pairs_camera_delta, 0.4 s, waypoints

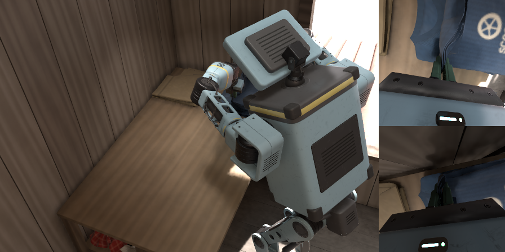R 305 -296 2216, 19 45 87, 91 24 -33, 7. L 223 -157 2073, 18 47 86, 91 25 -33, 6. Base. Camera 1402, -8 -74 -67

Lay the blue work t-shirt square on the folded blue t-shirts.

R: position x=-10 y=+10 z=+15 rotation rx=-1.1 ry=+1.8 rz=-1.7 grip=-2 | L: position x=-9 y=+10 z=+16 rotation rx=-1.1 ry=+1.7 rz=-2.1 grip=-4 | base forward=+0 left=+0 turn_left=+0.0
